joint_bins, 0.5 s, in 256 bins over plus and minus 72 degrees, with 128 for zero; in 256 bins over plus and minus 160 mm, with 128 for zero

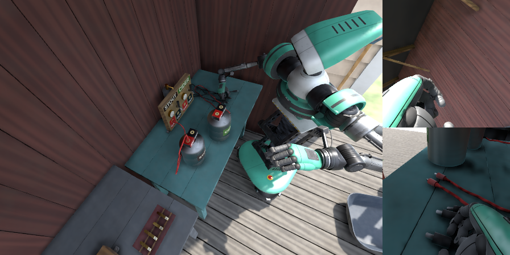R joints -29 46 28 80 102 -85 -64, 222 -452 758, -32 42 -85, 80 60 0, 13, tips 17 27 106, 17 67 107, 6 43 74, -9 41 66, -21 39 59. L joints 99 99 -65 119 93 -23 10, 497 336 1339, 78 -27 -57, -53 19 -82, 14, tips 17 -27 106, 17 -68 107, 7 -44 74, -10 -40 66, -22 -39 59. Torso joints 286. Base. Camera 748 513 1898, -11 -58 -81, -94 33 -11

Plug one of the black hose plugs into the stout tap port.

128 128 128 128 128 128 128 13 128 132 128 128 123 128 128 128 128 128 128 128 128 128 128 128 128 128 128 128 128 128 37 128 128 128 128 128 128 128 128 128 128 128 128 128 128 128 128 128 128 128
